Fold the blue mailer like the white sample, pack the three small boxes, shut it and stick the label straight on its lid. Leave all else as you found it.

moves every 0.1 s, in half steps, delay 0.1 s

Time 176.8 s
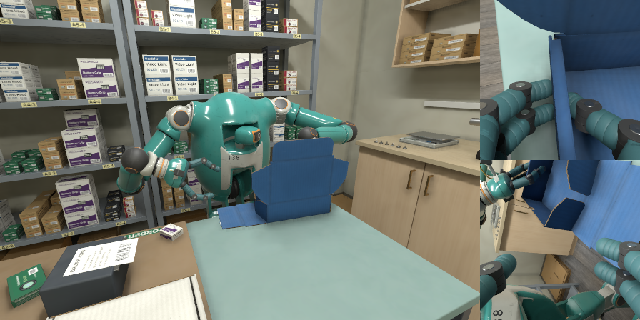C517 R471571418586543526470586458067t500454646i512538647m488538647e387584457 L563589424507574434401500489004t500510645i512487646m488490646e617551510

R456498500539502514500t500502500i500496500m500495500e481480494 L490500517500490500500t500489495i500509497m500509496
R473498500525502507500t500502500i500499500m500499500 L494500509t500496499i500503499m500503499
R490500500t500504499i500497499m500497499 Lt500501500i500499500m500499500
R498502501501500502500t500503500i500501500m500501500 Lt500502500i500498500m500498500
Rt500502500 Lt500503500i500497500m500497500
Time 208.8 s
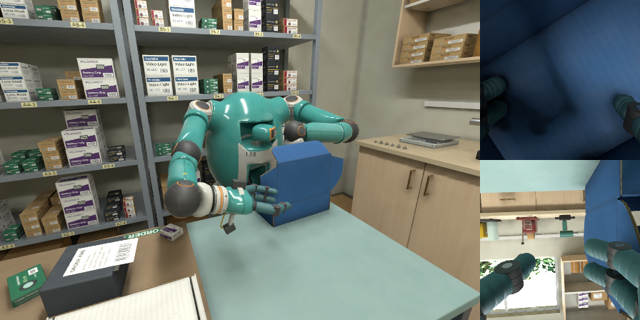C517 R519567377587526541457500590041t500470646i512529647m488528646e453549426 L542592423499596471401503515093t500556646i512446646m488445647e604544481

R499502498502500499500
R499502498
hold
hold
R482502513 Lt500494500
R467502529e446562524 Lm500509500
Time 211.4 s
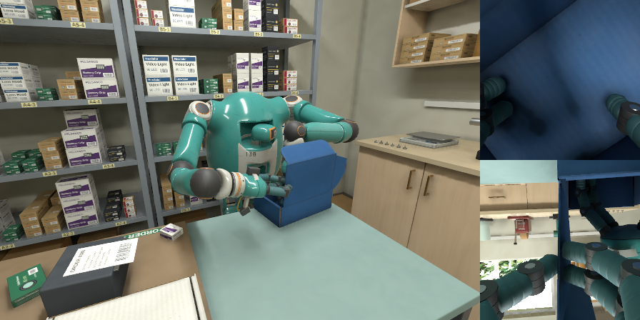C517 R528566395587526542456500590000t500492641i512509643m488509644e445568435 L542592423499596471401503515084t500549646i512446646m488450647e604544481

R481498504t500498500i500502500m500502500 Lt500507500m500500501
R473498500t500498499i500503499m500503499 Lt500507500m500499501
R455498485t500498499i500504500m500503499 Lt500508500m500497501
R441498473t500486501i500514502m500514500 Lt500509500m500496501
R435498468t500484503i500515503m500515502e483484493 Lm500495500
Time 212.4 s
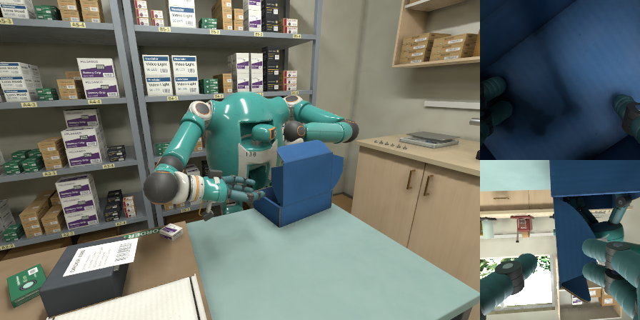C517 R505564387587526542457500590039t500472645i512527646m488527646e435562433 L542592423499596471401504515090t500555645i512446646m488450647e604544481

Lm500492500
Lm500491500
R498502501496498501500t500496500i500504500m500505500 Lt500503500
R489502513474488499500t500487500i500513500m500513500 Lt500502500m500491500
R477502524452478498500t500479500i500521500m500521500 Lm500490500
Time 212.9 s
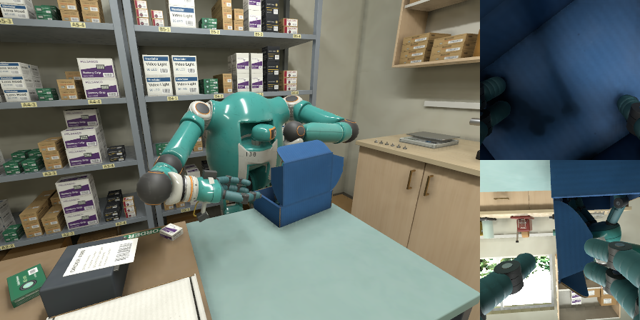C517 R502564386587526542456501590043t500470645i512529646m488529647e435561433 L542592423499596471401504515095t500559645i512446646m488448647e604544481

R471502531439474497500t500479500i500522500m500521500e454490508 Lt500501500
R470502534437472498500i500515500e439484512 L503518505t500495500i500505500m500500501
R474502536437472498500e443488516 L504492512t500486501i500512500m500510500
R479504540439470497500 L504462522i500513500
R491498543438470495500 L501436526t500489500i500512500m500510499
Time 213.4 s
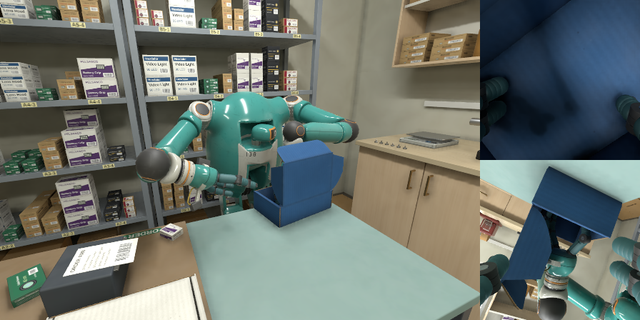C517 R494565394577548542437545564090t500446646i512553647m488553647e422560435 L542592425499596472401504515090t500555645i512450646m488446647e604544481

R503500545439472497500t500499500m500501500 L500434534500498500500i500512500m500511499
R518502542439472497500 L504440539499494506500t500497500i500512500m500512500
R530502535439472497500 L509444543499486513500t500495500i500506500m500512500e526492516
R537502530439472497500 L517450547499472526500t500492500i500505500m500510500
R538502532443474499500 L525458549497460537500t500489500i500504500m500505500
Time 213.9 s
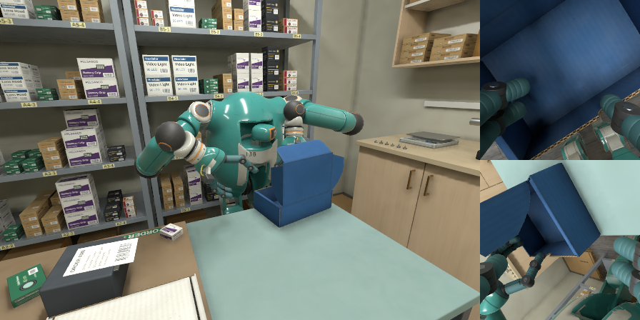C517 R496565405569567528429570508092t500445646i512554647m488554647e415561440 L542574434497596471400499510060t500543646i512467647m488464647e609537483

R551502540451480513500 L541466544495452541500t500499500i500501500m500501500
R564506545458490530500e538476468 L556478541494450543500t500488498i500511498m500510498
R571506548461496538500e560466457 L564486538494452543500t500496500i500501500m500502500
R571508548461496538500e577462452 L566490534499454543500t500495500
R570512546461496538500e584446452 L566494524511458546500
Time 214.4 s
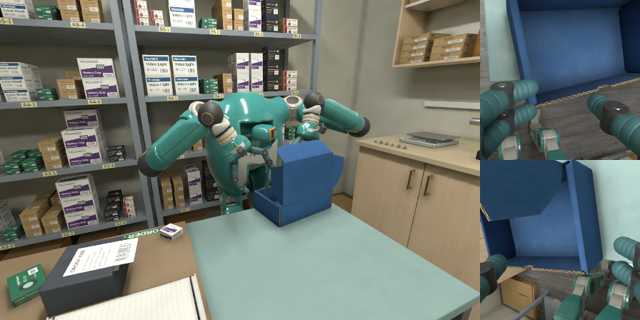C517 R511566416551586503420549467092t500445646i512554647m488554647e422557434 L554565446476588460413462469039t500531645i512474646m488474646e627544503

R568524543462496537500e587426453 L567502514526464550500
R561538530462496537500e585416461 L567500508530468552500
R553560519464496536500e587428474 L569504507533468553500
R543568501474496526500e568460488 L570502504533468553500
R535572487488498514500e546500499 L568504495531468554500
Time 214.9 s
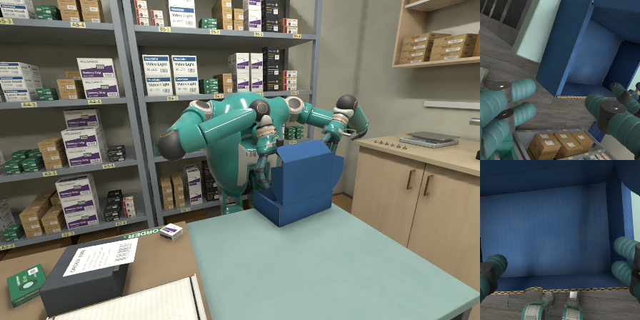C517 R526572424523594474412508453092t500445646i512554647m488554647e446538423 L570564450453580463449441437042t500530645i512471646m488471646e636551528

R532570472 L564506483531468554500
R529562465 L561504471530470552500
R517548476500498500500 L555502460532470551500
R505534494 L548502453533468553500
R500526500 L533504447530468552500
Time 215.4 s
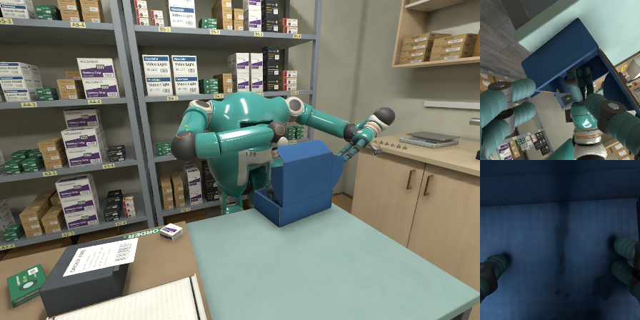C517 R535591418514593465413495452092t500445646i512554647m488554647e454542424 L589564445425557465507455411042t500530645i512471646m488471646e636558534

R498526501 L521506440530468552500
R498526501 L515506435533468553500
R497526500 L510504431532470548500
L503502432518480529500
Rt500498500m500498501 L494500433
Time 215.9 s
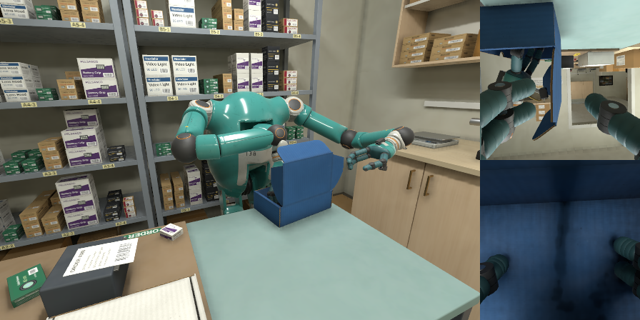C517 R536592418515592464413496451092t500446645i512554647m488556646e454543425 L595565429416528454547496412042t500530645i512471646m488471646e630564527

Rm500497502 L477502438500498500500
L462504446
R497526500t500498501 L450504457e476510463
Rm500497502 L450504465
Rt500497501 L466502477
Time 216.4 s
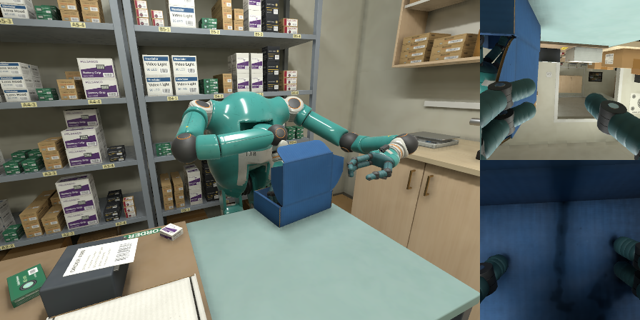C517 R536592418515592464413495451092t500446645i512554647m488556646e454543424 L588566414416526452550500413042t500530645i512471646m488471646e624565514

Rm500496502
Rt500497500
hold
hold
Rm500496502
Rt500497500 L502500496
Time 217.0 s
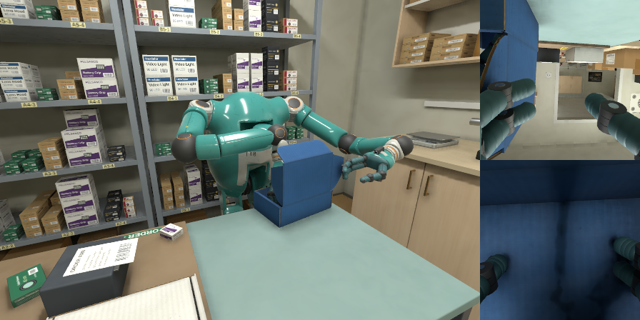C517 R536592418515592464413495451092t500445646i512554647m488555646e454543424 L583566411417526451550500414042t500530645i512471646m488471646e622566511

L501500494
Rt500496500
hold
Rm500496501
hold
R497526500 L501500509
R498524501 L501500529
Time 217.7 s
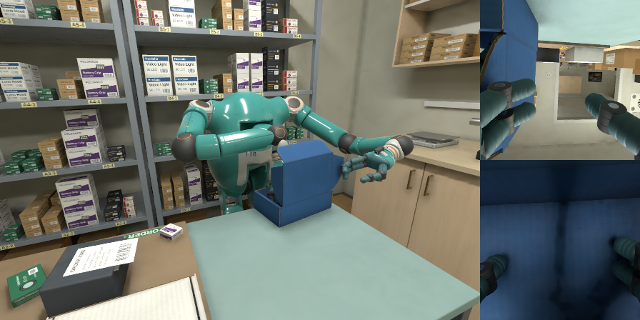C517 R535592418515592464413495451092t500445646i512554647m488554646e454543424 L583566411417526451550500414042t500530645i512471646m488471646e622565511

R500522500m500496502 L498502541
L488502541
L477502536
Rm500496501 L469502529
L462502520
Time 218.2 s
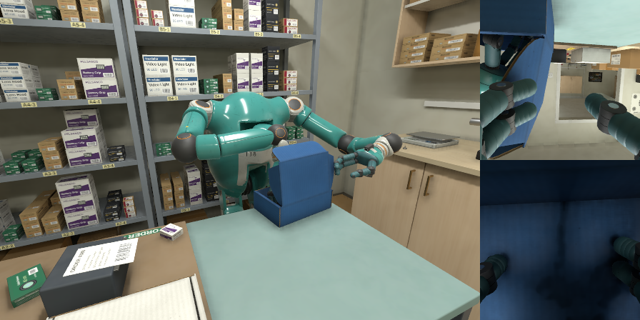C517 R535592418514592464413495451092t500445646i512554647m488554647e454543424 L580566421417526451551499414041t500530645i512472646m488473646e626568521

L461502508m500497500
L460502499t500498500i500501500m500501500
L460500492t500493498i500506499m500503500
L461498484t500485496i500512497m500508499
L463498480t500475491i500520494m500514496
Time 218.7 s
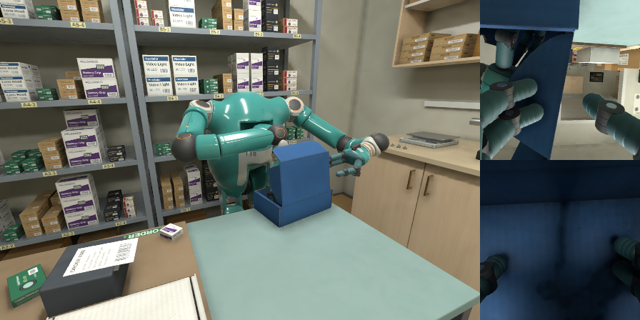C517 R535592418515592464413495451092t500445646i512554647m488554647e454543424 L570566423417526451550499414033t500527645i512474646m488479644e625570523

L471500477t500478492i500518495m500515496
Rt500497499 L480500475t500483493i500514496m500515496
L483500473t500488496i500511497m500518494
L485500469t500489497i500511497m500516495
L490500465t500488497i500511497m500515495
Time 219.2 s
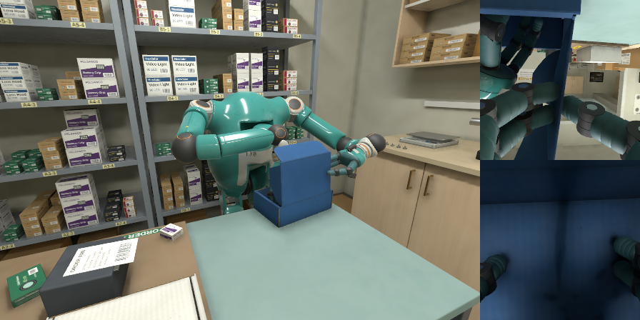C517 R536592418514592464412495452093t500445645i512554647m488556646e454543424 L565565418417526451550499414000t500508639i512492641m488490642e623570517

Rt500496500m500493501 L496500464t500486495i500511496m500515494
Rm500491501 L499502471t500484493i500514495m500517493
L498502484t500486494i500513495m500515494
Rt500497501m500490502 L498502497t500493497i500507497m500507497
Rm500489502 L499500508t500500499i500500499m500499500
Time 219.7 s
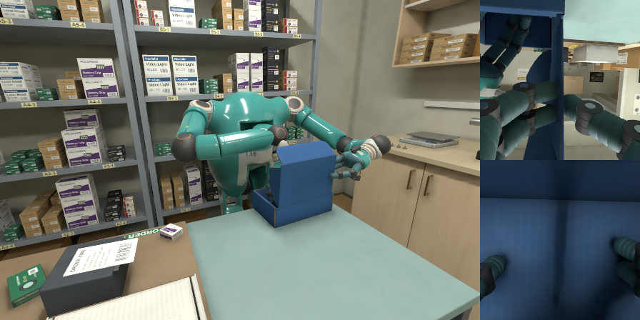C517 R536592417515592464412495452095t500444645i512554647m488558646e454543424 L566565412416526452550500413000t500508641i512492643m488491644e621569512

Rt500498501m500488502 L503500515t500501500i500499500m500498500
Rt500502501i500498500m500494501 L508498519t500502500i500497500m500497500
Rt500507501i500495501m500494501 L525498524t500502499i500496500m500497499
R499522506t500512500i500492500m500491501 L548498532t500508500i500490501m500492500
L563498536t500516502i500485503m500485501
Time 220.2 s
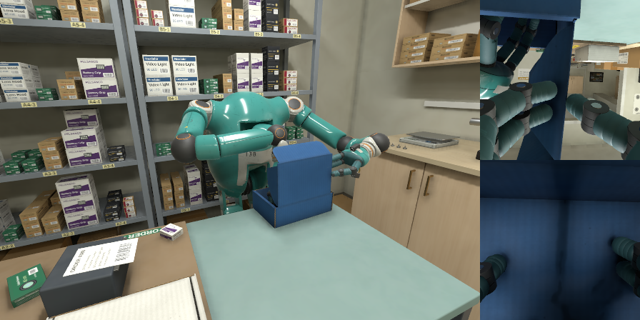C517 R536592418515592464413496452093t500445646i512551647m488558646e454543424 L569565418417526451550500414009t500513642i512489643m488486644e623569517

Ri500496500 L564498535t500515503i500486503e518500539
Rt500506500i500501500m500489501 L561498533i500489502m500491501
Rt500503501i500503500m500491501 L561498533t500504501i500494501m500496501
Rt500501501i500504500m500492501 L550498525t500502501
Rt500500501i500504500m500493501 L523500511
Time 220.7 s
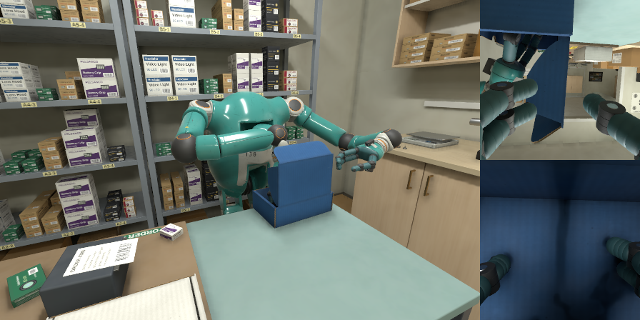C517 R536592418515592464413496451088t500448645i512548647m488558646e454543424 L586564428417526451551500414040t500529645i512472646m488472646e629568527

Rm500494501
Ri500503500m500495501 Li500499500
Rt500499500
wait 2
Rm500496501
L500502500
hold
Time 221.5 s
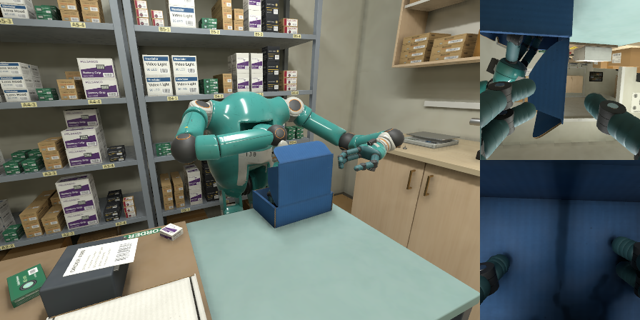C517 R536592418516592464413496451091t500447645i512552647m488557646e454543424 L587564429417526451550500414042t500530645i512471646m488471646e629567529

Rt500499500 L502502499
hold
Lt500504500i500496500m500495500
Lt500513500i500487500m500487500
Lt500521500i500479500m500479500
Lt500526500i500474500m500474500
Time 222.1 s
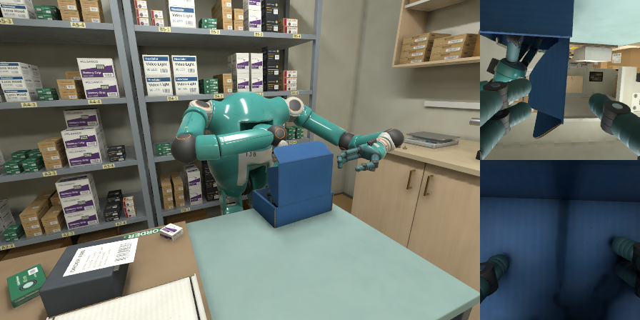C517 R536592418515592464413496451091t500447645i512552647m488557646e454543424 L587564429417526451550500414056t500537646i512464647m488464646e629568529

Lt500526500i500475500m500475500
Lt500524500i500473499m500473499
Lt500527494i500472494m500472494
Lt500526489i500471487m500471487
Lt500528483i500471483m500471483
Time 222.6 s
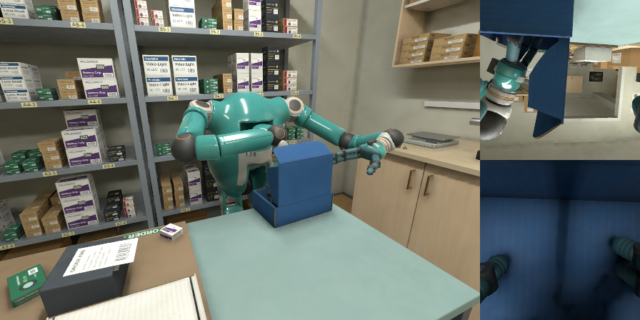C517 R536592418515592464413496451091t500447645i512552647m488557646e454543424 L587564429417526451550500414126t500573645i512428646m488427646e629568529

Lt500521484i500478486m500478486
Lt500514488
Lt500505494
R490500510 L491512501502502496500t500490508i500511507m500511507
R481464521 L474534509508506487500i500513508m500513508
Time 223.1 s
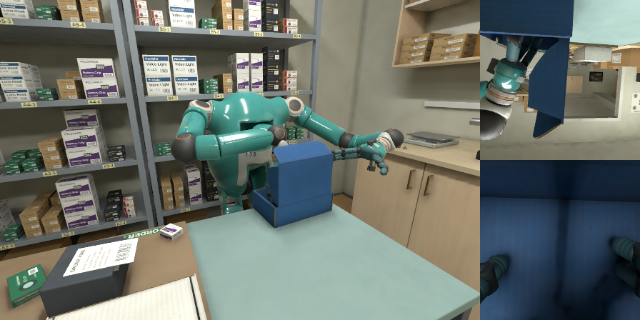C517 R536592418515592464413496451091t500447645i512552647m488557646e454543424 L587564429417526451550500414126t500602626i512398629m488398629e629568529

R473428524i500501500 L461546514510510480500t500488510i500512508m500513508
R466410524t500499500i500502499 L457550519509512479500t500495504i500509506m500509506
R461416521 L457554519509512479500t500495504
R458420510e468430496 L457554516510512480500t500499501i500503502m500501501
R448432496e448432500 L468542511508510484500t500494504i500505503m500504502
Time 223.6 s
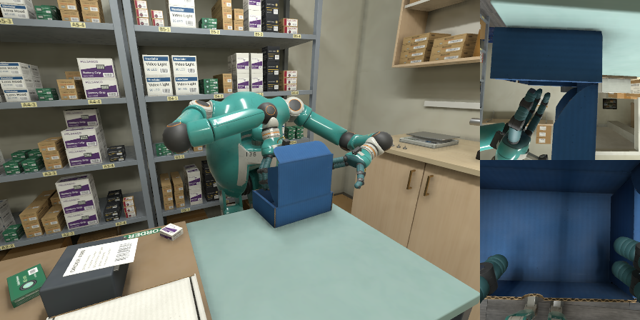C517 R527572424515592465413496451092t500445645i512554646m488554647e449534423 L576577433419545463541499409126t500588637i512414640m488414639e630566528

R432452477e425456509 L485520506t500498501i500503501m500503501
R420468464499502498500t500492500i500508500m500508500 L487512499t500498501i500501500m500501501
R414474459495502496500t500484500i500515500m500516500 L476518490502500499500
R414476456492504496500t500482500i500517500m500518500 L467524484
R414476456489504495500i500513500m500513500 L464522484
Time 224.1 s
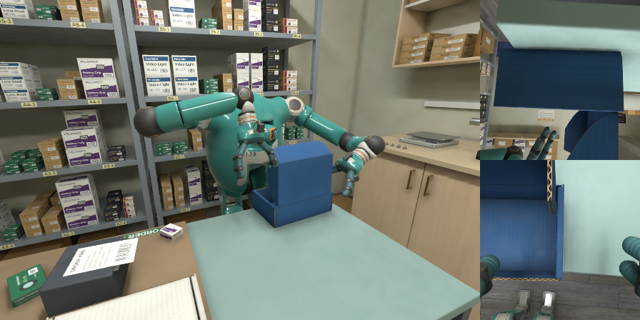C517 R507560416516591462412496453113t500434646i512564647m488564647e428522426 L570583433420550467538500407126t500585639i512416640m488415640e628567525

R415478457488504494500t500494500 L465524486
R415476457488504494500 L463524487
R417472453491504494500 L470520489t500493505i500507505m500510506
R425468448491504494500 Lt500490506i500510506m500514506
R435464441488504494500 L499504498t500489506i500511506m500514505
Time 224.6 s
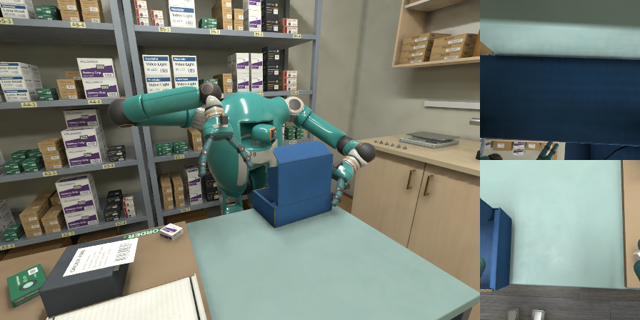C517 R486553404520586453410497456126t500425646i512574646m488574647e401515441 L561588430420550467538500408126t500584640i512417641m488416641e624570521

R448456434488504494500 Lt500495502i500512503m500499499
R456452428490504493500 Lt500502499i500504501m500497499
R461450425490504493500 Lt500497501i500501501m500502502
R462448424488504494500 Lt500491504i500505503m500507504
R465448427488504494500 Lt500486505i500508503m500510504
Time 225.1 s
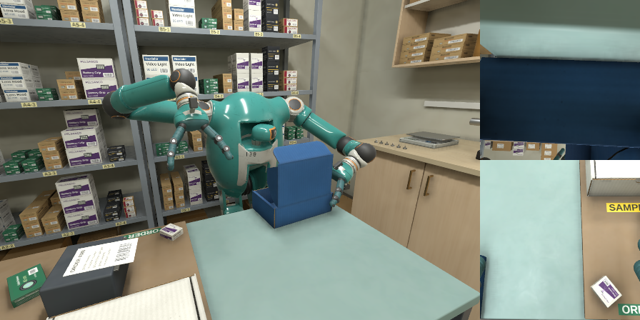C517 R471541386523580444409499459126t500425646i512574646m488574647e392510451 L561588430420550467538500408126t500580643i512424645m488421644e624570521

R464448425488504494500 Lt500488504i500509503
R464448425488504494500 Lt500487505i500512505m500512505
R471462442491504494500e507498493 Lt500487505i500513505m500512505
R487484472e503496498
Re502498499
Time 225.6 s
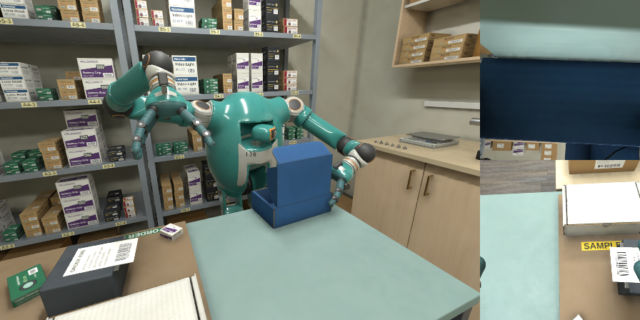C517 R462527366526572436407500463126t500425646i512574646m488574647e393509450 L561588430420550467538500408126t500576644i512425646m488423645e624570520

R501500502
hold
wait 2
R498500501
hold
hold
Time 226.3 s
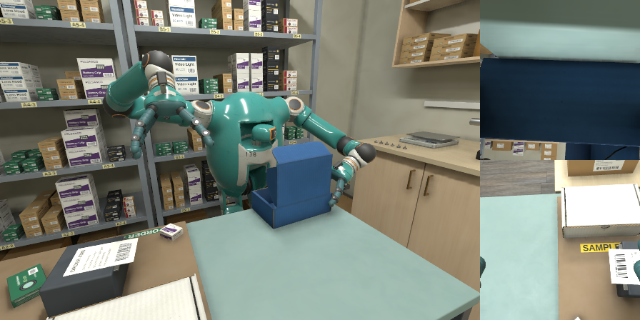C517 R462527366526572435407500463126t500425646i512574646m488574647e393509450 L561588430420550467538500408126t500576644i512426646m488424645e624570520

hold
B500498500
B501495500
B501489500
B502483499
R496502498 B503478499
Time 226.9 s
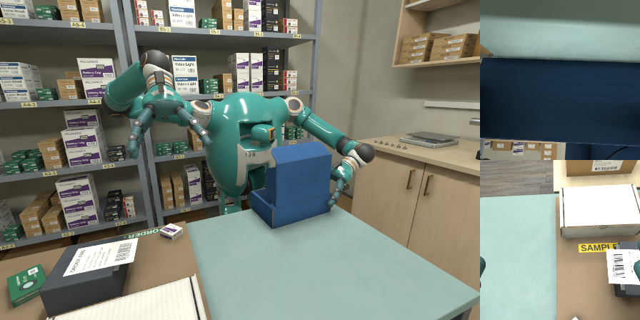C517 R460527365526572435407500463126t500425646i512574646m488574647e391509449 L560588429420550467538500408126t500576644i512426646m488424645e622570519

B504474499
B504471500
Lt500485505i500512504m500510504 B504468500
B504466499
B504465499
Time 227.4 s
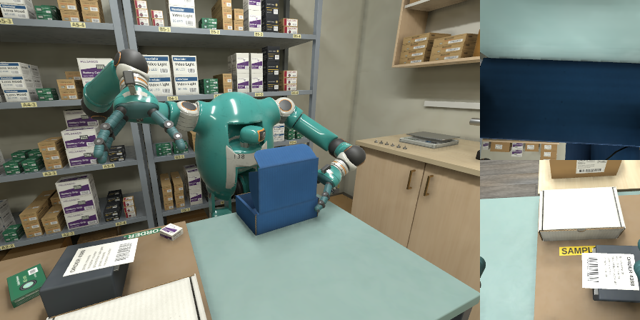C517 R447527358526572435407500463126t500425646i512574646m488574647e378509442 L546588421420550467538500407126t500576644i512426647m488424645e610570512

B504465499
B504465499
B504467499
B504470500
B504474500
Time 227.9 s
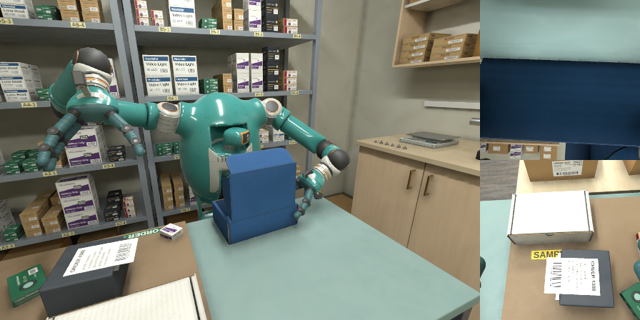C517 R429527349526572435407500463126t500425646i512574646m488574647e361509433 L529588412420550468537500407126t500575645i512425646m488423645e592570502

B503478499
B502482499
B501487500
B501493500
hold
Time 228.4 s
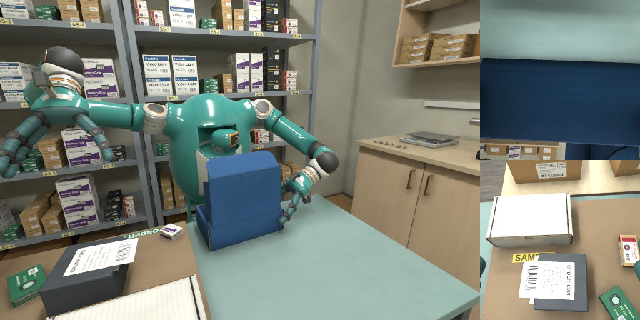C517 R418527343526572435407500464126t500425646i512574646m488574647e351509428 L518588406420550468537500407126t500575645i512425646m488423645e582570496

hold
hold
hold
hold
R520528528502488503500t500508500i500493500m500493500 L500500500
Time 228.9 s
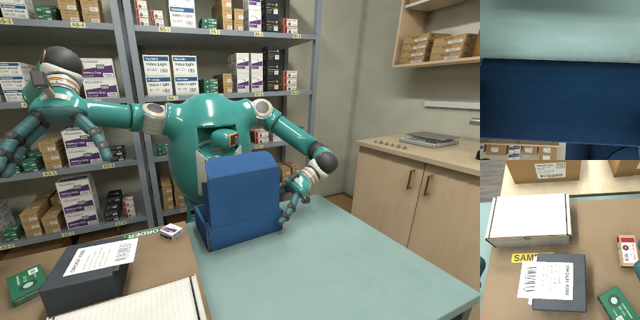C517 R418527343525572435407500464126t500425646i512574646m488574647e350509427 L518588406420550468537500407126t500575645i512425646m488423645e582570496

R541554557504478509500t500512500i500488500m500488500
R549566568505474511500t500511500i500488500
R549564568505474511500t500509499i500489499m500490499
R549564568505472511500t500507500i500489500m500490500
R548564567505472511500t500506500i500488500m500489500
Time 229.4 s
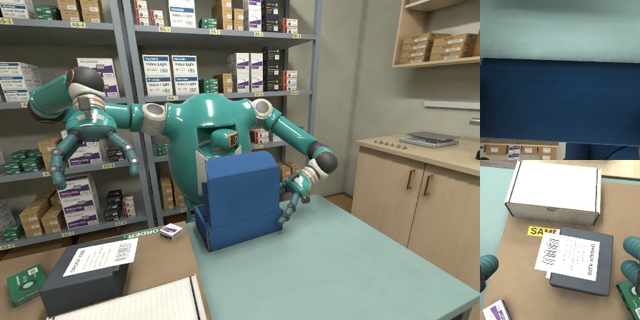C517 R428540356531576443415495447106t500438646i512560647m488561647e348510429 L518588406420550468537500407126t500575645i512425646m488423645e582570496

R548564567507472510500t500506500i500488500m500489500
R548564567507474510500t500506500i500488500m500489500
R545568563505474511500t500507500i500489500m500489500
R543572560505472511500t500508500i500495500m500496500
R537578552507472510500t500509500i500496500m500495500
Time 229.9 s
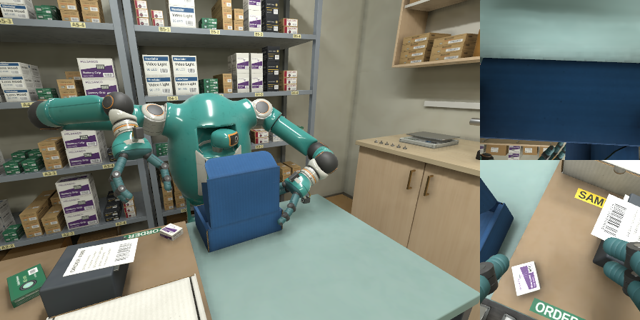C517 R441558375536582456432490427080t500447646i512543647m488545647e350515426 L518588406420550468537500407126t500575645i512425646m488423645e582570496

R529580541507476510500t500509500m500496500
R517552524503486505500t500498500m500498500
R506518508t500502500i500494500m500495500
Rt500500499i500499500m500500499
Rt500507499i500497499m500496499
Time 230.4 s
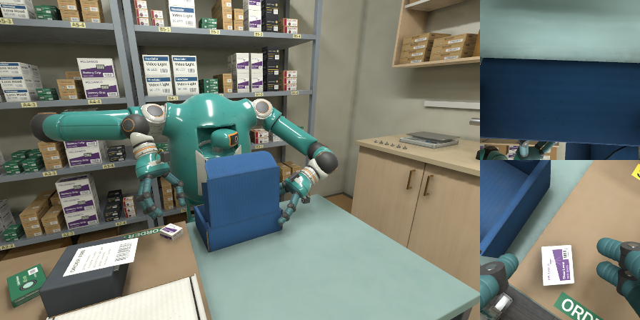C517 R447573385538586465446489416068t500454646i512539647m488540647e353523422 L518588406420550468537500407126t500575645i512425646m488423645e582570496

R499504498t500503500i500502500m500501500
R500522497t500503500i500499500m500498500e502502499
R502540499500502500500i500502500m500501500
R502546499500504500500m500501500
R501550502500504500500
